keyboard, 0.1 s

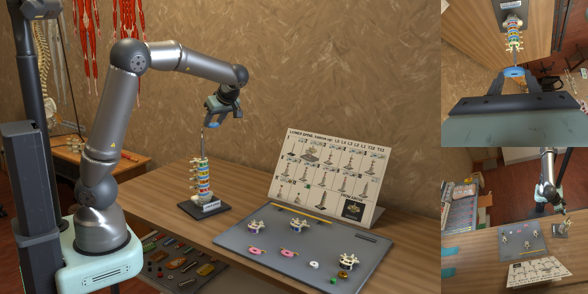R -28 386 1364, -34 79 50, -83 0 -56, 45. Base. Camera 754, 0 33 94, 100 1 0

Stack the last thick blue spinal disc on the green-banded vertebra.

> a11 w15 x7
